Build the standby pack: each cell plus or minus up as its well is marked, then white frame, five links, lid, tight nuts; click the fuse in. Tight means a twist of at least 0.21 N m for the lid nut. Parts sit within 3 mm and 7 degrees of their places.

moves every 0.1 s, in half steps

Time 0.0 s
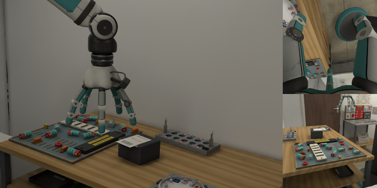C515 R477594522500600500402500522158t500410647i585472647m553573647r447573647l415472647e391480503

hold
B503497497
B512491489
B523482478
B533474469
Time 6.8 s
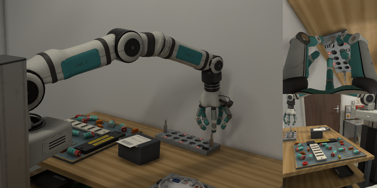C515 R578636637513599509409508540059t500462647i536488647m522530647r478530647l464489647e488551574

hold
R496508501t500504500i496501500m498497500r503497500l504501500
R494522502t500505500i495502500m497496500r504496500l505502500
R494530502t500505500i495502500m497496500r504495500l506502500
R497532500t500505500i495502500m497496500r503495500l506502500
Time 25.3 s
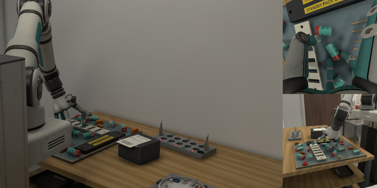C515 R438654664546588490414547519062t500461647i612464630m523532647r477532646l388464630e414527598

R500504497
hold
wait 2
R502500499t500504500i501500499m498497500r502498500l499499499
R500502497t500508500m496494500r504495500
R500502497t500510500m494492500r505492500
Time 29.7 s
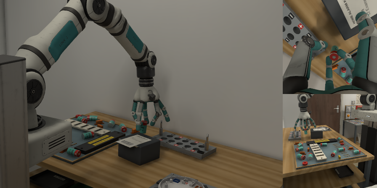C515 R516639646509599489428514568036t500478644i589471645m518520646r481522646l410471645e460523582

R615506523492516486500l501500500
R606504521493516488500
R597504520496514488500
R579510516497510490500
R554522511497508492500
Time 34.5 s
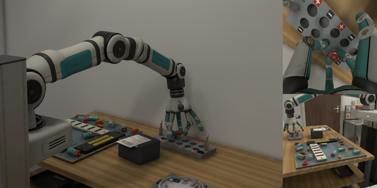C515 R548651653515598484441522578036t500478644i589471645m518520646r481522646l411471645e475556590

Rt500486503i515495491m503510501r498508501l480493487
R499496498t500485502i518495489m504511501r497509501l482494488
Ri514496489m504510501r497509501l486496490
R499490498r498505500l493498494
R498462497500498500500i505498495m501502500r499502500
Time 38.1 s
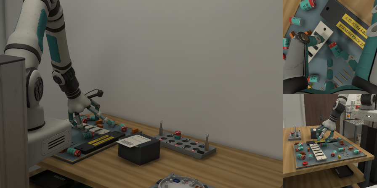C515 R453647660537588529430547446062t500461647i612463629m523531647r477531647l390464632e424509582

R500536497499498498500
R500536497
R500524497
R500514497
R500508497
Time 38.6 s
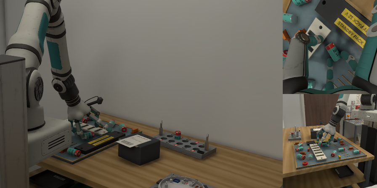C515 R453655660537588529431547445062t500461647i612463629m523531647r477531647l390464632e424513587

hold
hold
hold
R500500497t500504500m498497500r502497500l497499497
R500502497t500507500m496494500r504494500
Rt500510500m494492500r506491500
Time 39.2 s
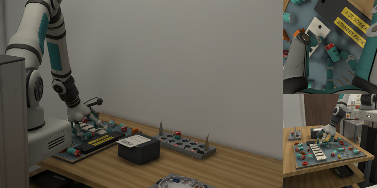C515 R452656660537588529431547445056t500465647i612463629m521529647r479529647l390464631e424514588

R502500499t500510500m493491500r507491500
R503502498t500502499i499500501m498499499r501498499l498499498
Rt500500498i497501503m498499498r502499498l501500501
R500496497i496502504l504501503
R500492497t500504499i494502505m496497499r505497499l505502504
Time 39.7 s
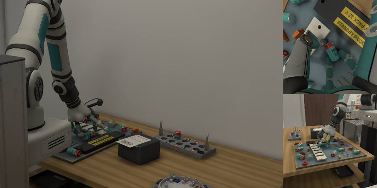C515 R453656660537588529431547445044t500471645i610464631m519524646r481524646l391464632e425514588

R500482497i494502505l504502504
R500474497i494502505m496497499r504497499l506502504
R500464497i494502504l506502504
R500454497i494502504l504501503
R500452497i494502504l505501503
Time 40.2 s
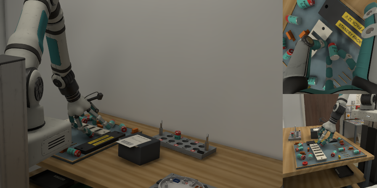C515 R453649660537588529431547445039t500475645i601467638m519523646r481522646l399467639e424510583

R500454497
R500464497i497501502l503501502
R500474497l502501501
R502486499
hold
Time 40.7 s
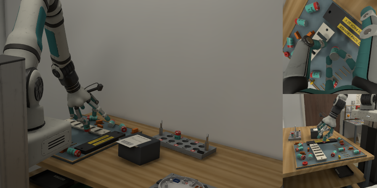C515 R453641660537588529431547445039t500475645i597468641m519523646r481522646l403469641e424506578

hold
hold
hold
hold
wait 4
R502492496501502502500
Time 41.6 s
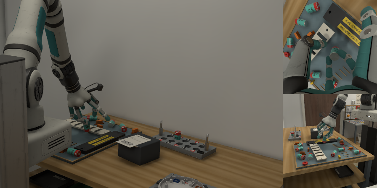C515 R453641660537588529431547445039t500475645i597469641m519523646r481522646l404469641e424506578

R510468497501504504500t500502499i498501501m495497498r505498498l501500501
R526444495501508507500i496501502l503501502
R558448490498522517500i495502503l505502503
R588468486497534528500i495501503
R607482490495540532500i496501502l503501502
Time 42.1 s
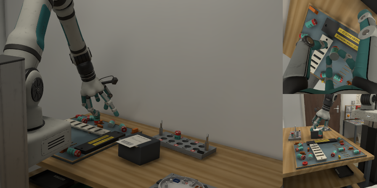C515 R467631658528594521415534460037t500477644i592470644m519522646r481521646l408470644e430502572

R615488488493544533500i497501502l503501501
R617490484490548533500i498501501
R617490484490548529500l501500500
R617494484487548523500l501500500
R617498484485550517500
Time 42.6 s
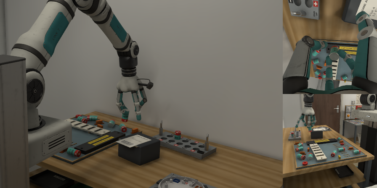C515 R499629654507600503400507501037t500477644i589471645m519521646r481521646l411471645e448511577

R617502484486550508500
R617504484487548500500
R616506485489548493500
R613510485490548485500
R613512485491548482500
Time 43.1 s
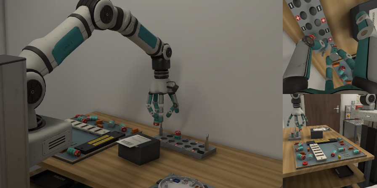C515 R531632650509599489412513545037t500477644i589471645m519521646r481521646l411471645e465528583

R613512485492548481500
R606520485492544481500
R594528487494538482500
R571536493496530485500
R536546494500516490500
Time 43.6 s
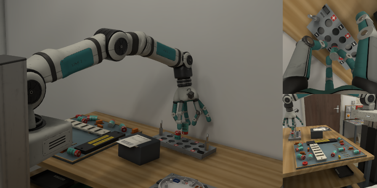C515 R556640647517596479436527572037t500477644i589471645m519521646r481521646l411471645e477553587

R510542497
R499518498
R497502500
hold
hold
hold
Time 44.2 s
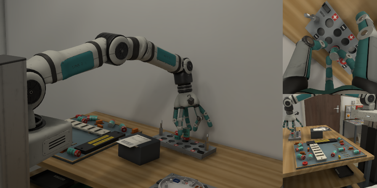C515 R557644647518596479437528572037t500477644i589471645m519521646r481521646l411471645e478557588

hold
R496496498
R493496498
R496496498
hold
hold
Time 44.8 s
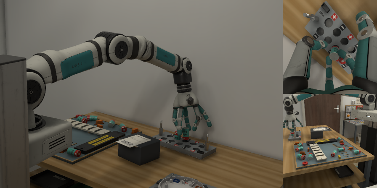C515 R556644647518596479437528572037t500477644i589471645m519521646r481521646l411471645e478556588

hold
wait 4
R499504496502500503500
R499510496505500506500
R500510497
R500506500
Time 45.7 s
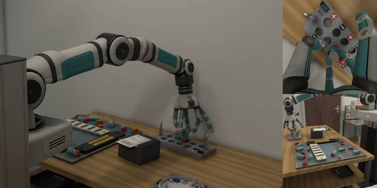C515 R556646647515597481436524573037t500477644i589471645m519521646r481521646l411471645e479557587

R497506500
R497506500
R497508500
R499512498
R499514498
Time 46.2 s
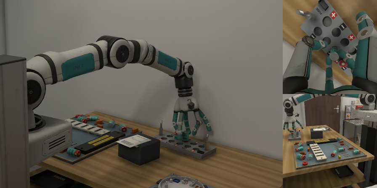C515 R556649647515597481436524573037t500477644i589471645m519521646r481521646l411471645e479559588

R498512497
R498506497
hold
Rr505498499
hold
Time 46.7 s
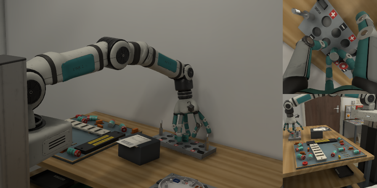C515 R556651647515597481436524573037t500477644i589471645m519521646r481521646l411471645e479560588

hold
hold
hold
hold
hold
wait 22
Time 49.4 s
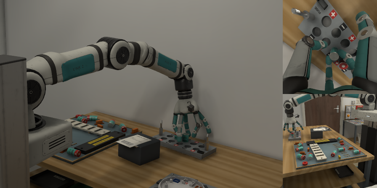C515 R556651647515597481436524573036t500477644i589471645m519521646r482520646l411471645e479560588

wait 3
R499500498t500499501i501499499m496499499r504500499l498499499
Rt500494502i510497495m499503500r501504500l490497495
Rt500487503i513496492m502508501r497509501l482494490
Rt500486502i517494489m503510501r496511501l483495489
R499496498i514495490m503510501r496511501l488496491
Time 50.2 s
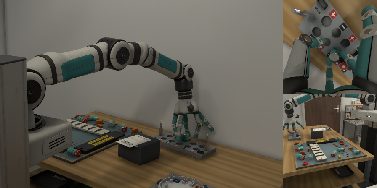C515 R556651647515597481436524573052t500466647i601467638m521527646r479527647l395466636e479561588

R499488498t500495500i511496491r497506500l492498493
R495460497m501502500r499502500l491497492
R486436498501496502500i503499497l493498493
R461442503504486502500l497499497
R434464504504476502500
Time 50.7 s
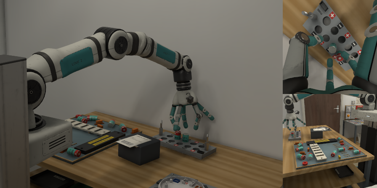C515 R552641648515597483432523570062t500461647i612463629m523532647r477532647l388464629e476549587

R417476505504470502500
R403486506504462502500
R388494507504456502500
R381496508506456501500
R379498509506456501500
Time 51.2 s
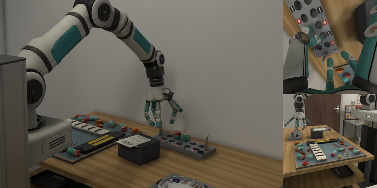C515 R525638650519598494411520542062t500461647i612463629m523532647r477532647l387464629e461524583

R382498509504456499500
R384498508503456498500
R382498509503454498500
R382498509505454496500
R383498506503456495500
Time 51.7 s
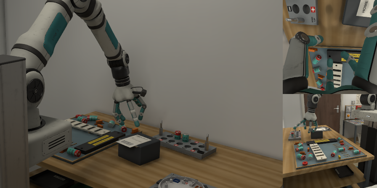C515 R492638654523597507403523501062t500461647i612463629m523532647r477532647l387464629e445511579

R383498506502456493500
R382500509504456492500
R384500508503456490500
R384498508503456490500
R384498508503456490500
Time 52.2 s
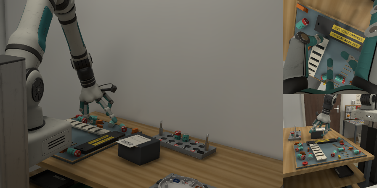C515 R460638657526595519413532462062t500461647i612463629m523532647r477532647l387464629e429504576

R384500508501458489500
R384500508502458486500
R384500508500458484500
R384502508500458484500
R389510509500460484500
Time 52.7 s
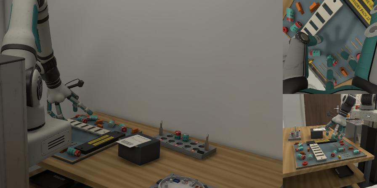C515 R427638660529590531441543432062t500461647i612463629m523532647r477532647l387464629e414503575

R403522506502464486500
R441538503501478492500
R479544499500492497500
R499528498
hold
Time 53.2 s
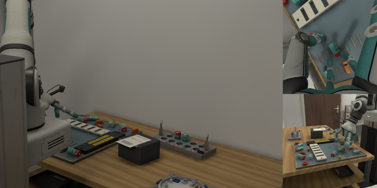C515 R413647662530588536457547423062t500461647i612463629m523532647r477532647l387464629e407508581

hold
hold
hold
hold
R503498498
hold
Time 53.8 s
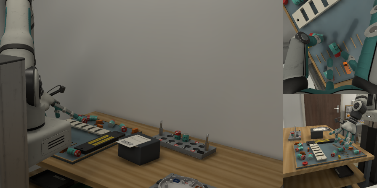C515 R413647662530588537457547423062t500461647i612463629m523532647r477532647l387464629e407508581

R503498498
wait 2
R500500497
R500518497
R502534496
R502534496
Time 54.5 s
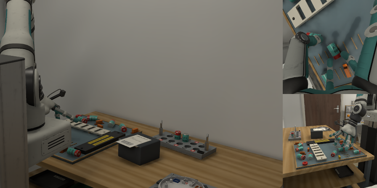C515 R414652661530588537457547423062t500461647i612463629m523532647r477532647l387464629e406511583

R500524497
R500514497
R500506497
R500502497
hold
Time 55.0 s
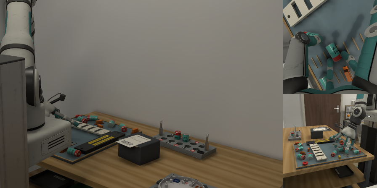C515 R413655661530588537457547423062t500461647i612463629m523532647r477532647l387464629e406513586

hold
hold
R502500496t500504500m498497500r502497500
Rt500507500m496494500r504494500
R500502497t500510500m494491500r506492500
R502502499t500511500m493490500r507491500
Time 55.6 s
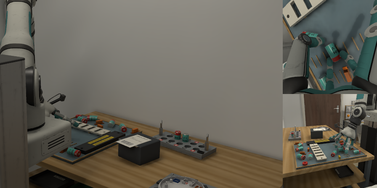C515 R413656661530588537457547423051t500467647i612463629m520527647r480527647l387464629e406514586

R502502499t500502499i499500501m499498499r501498499l501500501
Rt500500498i495502505m498500498r501499498l506502505
R500498497i494502505
Rt500505499i494502505m495497499r505496499l506502505
Ri495502504r505496499l506502505
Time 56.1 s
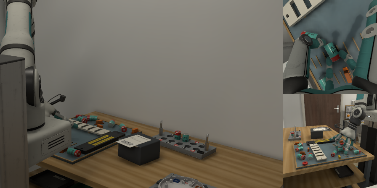C515 R413657661530588537457547423044t500472645i607465634m519524646r481524646l393465634e406514587

Rt500504500i494502505l506502505
R500496497i494502504l506502504
R500492497l504501503
R500484497i498501501l503501502
R500474497i497501502l503501502
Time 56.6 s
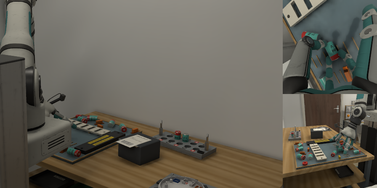C515 R413655661530588537457547423039t500476645i600467639m519522647r481522646l400467639e406513586

R499462498i497501502m496498498l502501501
R497454500
R497452500l502500501
R497454500
R500462500m496499499
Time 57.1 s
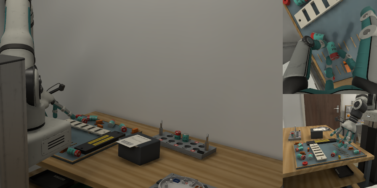C515 R413644662530588537457547423038t500476645i597468641m519522646r481522646l403468641e407507579

R502474499
R500486497
hold
hold
hold
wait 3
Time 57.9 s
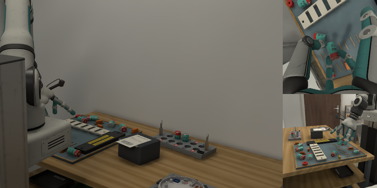C515 R412641662530588537457547423039t500476645i597468641m519522646r481522646l403468641e407505577

R500492497
R500488497t500499500i501500500r504499499l499500499
R500486497i502499499m496500499l498500499
R500488497i502499498r503500499l497499498
R502492499i502499498m497500499l496499498
